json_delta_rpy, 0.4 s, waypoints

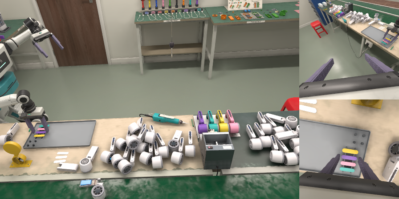R 497 -416 779, 0 0 -100, -100 -1 0, 74. L 492 111 1045, 60 -38 -71, -54 -84 0, 128. Base. Camera 1228 -1417 1752, -4 79 -61, 100 0 -6

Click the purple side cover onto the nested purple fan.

{"right": {"position": {"x": 0.0, "y": 0.1, "z": -4.4}, "rotation": {"roll": -0.1, "pitch": -0.3, "yaw": 0.0}, "grip": 0.55}, "left": {"position": {"x": -0.1, "y": 0.1, "z": 0.1}}}
